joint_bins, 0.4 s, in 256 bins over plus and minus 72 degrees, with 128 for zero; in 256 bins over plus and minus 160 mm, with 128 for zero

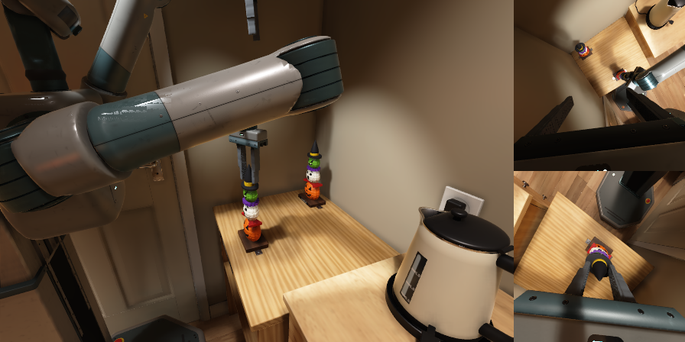R joints 106 16 -100 110 -78 80 -112, 503 8 264, 0 0 -100, -40 92 0, 44. L joints 152 -16 147 48 33 109 140, 612 180 713, 6 -3 -100, -48 -88 0, 128. Torso joints 712. Base. Camera 253 -659 577, 36 85 -38, 92 -40 -3

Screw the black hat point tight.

128 128 128 128 128 128 128 56 128 128 128 128 128 128 128 255 128 128 128 128
